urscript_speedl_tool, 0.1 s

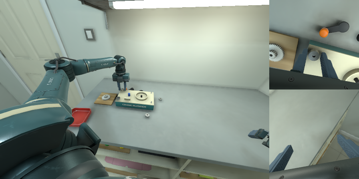R 421 287 114, 57 70 43, 59 1 -81, 110. L -91 371 566, 1 100 0, 100 -1 -10, 32. Base. Head 39 34. Camera 441, 0 56 83, 100 0 0

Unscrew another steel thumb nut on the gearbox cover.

speedl(in_tool([0.000, 0.000, 0.000, 0.00, 0.00, 0.00]), a=5) # right
rq_move(0) # right
speedl(in_tool([0.000, -0.001, 0.000, -0.08, -0.01, 0.43]), a=5) # left
rq_move(255) # left
set_base([0.000, 0.000, 0.00])
set_head([0.00, 0.00])
